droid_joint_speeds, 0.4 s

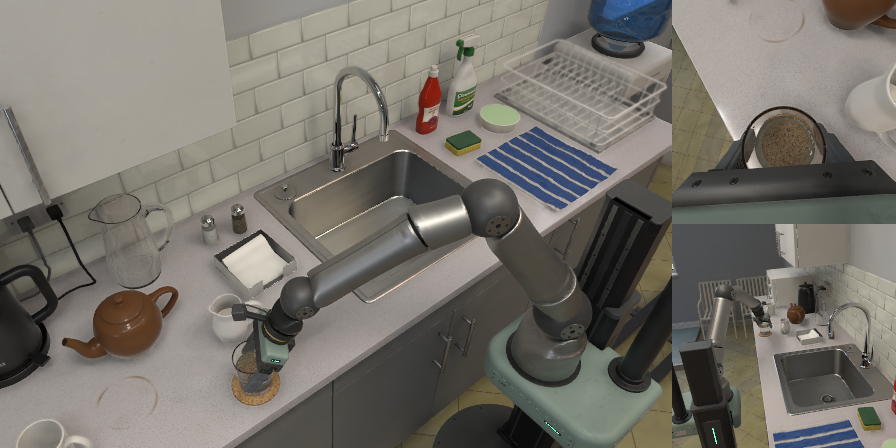R joints 31 29 3 93 -3 27 2, 616 -312 970, 44 -24 -86, -48 -88 0, 79. Torso joints 462. Base. Camera 896 313 1983, -46 -57 -68, -78 62 1

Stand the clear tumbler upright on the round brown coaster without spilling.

[0.00, 0.01, 0.00, -0.01, 0.00, 0.00, 0.00, 0.00, 0.000, 0.000, 0.000, 0.000]
